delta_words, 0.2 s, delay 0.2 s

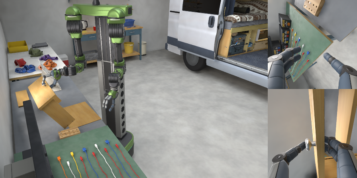R -712 701 1562, -69 56 -46, 47 83 31, 36, tips 0 -23 143, 12 31 147, -12 31 147. L -206 833 1412, -34 71 -62, 39 70 59, 61, tips 0 39 145, 12 -39 146, -12 -39 147. Base. Camera 1045, 0 43 90, 100 1 0

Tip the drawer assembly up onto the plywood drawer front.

R right 1 up 4 away 1 tipaway 0 close 15t500537480i500458481m500458481 L right 1 tipaway 0 open 1t500500500i500499500m500499500 B500500500
